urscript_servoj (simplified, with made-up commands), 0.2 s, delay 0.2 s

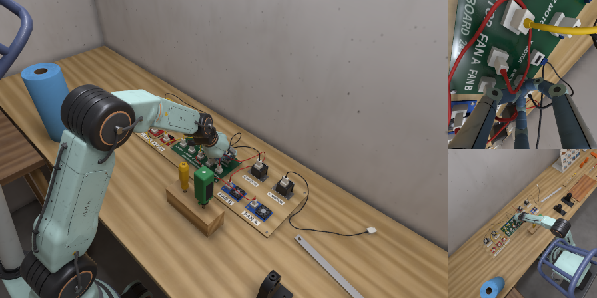R joints -7 14 106 -20 19 25, 565 50 909, 52 -3 -86, 86 -1 52, 4, tips 0 0 142, 14 5 145, -14 5 145. Torso joints 153. Base. Camera -23 -457 1679, 55 48 -69, 69 -72 4
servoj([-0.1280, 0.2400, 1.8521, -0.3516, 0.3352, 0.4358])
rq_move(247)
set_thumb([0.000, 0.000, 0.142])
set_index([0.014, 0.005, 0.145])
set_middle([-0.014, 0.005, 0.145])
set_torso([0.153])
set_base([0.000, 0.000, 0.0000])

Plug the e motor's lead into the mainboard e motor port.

servoj([-0.1244, 0.2706, 1.7849, -0.2476, 0.4323, 0.3286])
rq_move(255)
set_thumb([0.000, 0.009, 0.137])
set_index([-0.007, -0.004, 0.133])
set_middle([0.007, -0.004, 0.133])
set_base([0.000, 0.000, -0.0001])
